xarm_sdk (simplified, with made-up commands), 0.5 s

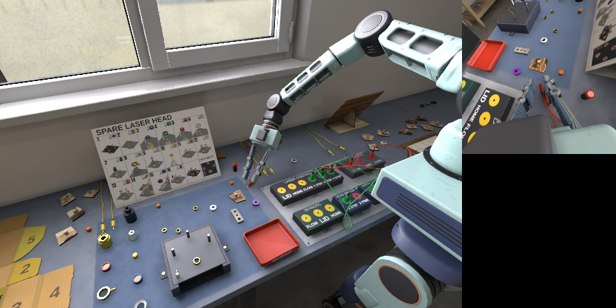R 447 283 44, -36 60 -71, 86 51 0, 24. Base. Camera -118 592 587, 76 -32 -57, -41 -91 -4
arm.set_servo_cartesian([447.3, 283.2, 44.3, -179.9, -44.4, 120.7])
arm.set_gripper_position(148)
base.move(0.0, 0.0, 0.0)

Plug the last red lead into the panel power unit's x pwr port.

arm.set_servo_cartesian([446.4, 283.0, 24.2, -180.0, -44.4, 119.9])
base.move(0.1, -0.1, 0.0)
